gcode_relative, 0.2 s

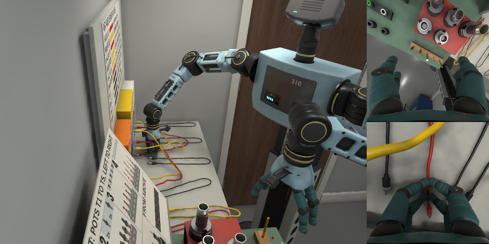R 356 -505 820, 0 0 -100, 25 97 0, 0, tips 18 -5 132, 19 9 133, -19 8 133, -19 -8 133. L 472 269 1175, 0 0 -100, 0 -100 0, 112, tips 19 66 131, 19 -66 131, -19 -66 131, -19 66 131. Base. Camera 952 484 1646, -54 -68 -49, -80 60 5

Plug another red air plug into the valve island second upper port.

T1 G91 G1 X-21.3 Y5.6 Z-0.9 A0.2 B0.1 C-4.2 S0.1
